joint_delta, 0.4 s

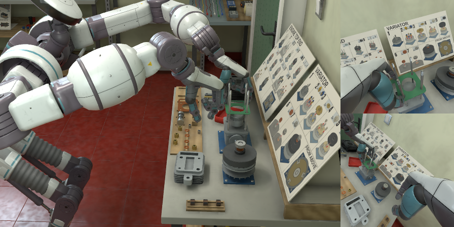R joints -6 106 61 101 102 -68 6, 720 -445 286, 0 0 -100, 94 34 0, 8, tips 21 38 153, 23 79 154, 9 54 93. L joints 140 26 -97 96 69 -62 84, 843 -100 158, 0 -31 -95, -100 0 0, 34, tips 22 -26 153, 22 -106 155, 9 -55 79. Torso joints 274. Base. Camera 686 -1513 896, -5 87 -49, 100 5 -1

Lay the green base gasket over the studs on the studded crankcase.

R501500501500501498500499t500501500i500500500m500500500 L480501480509466521524485t501492498i501507500m500500500 T499 B500500500
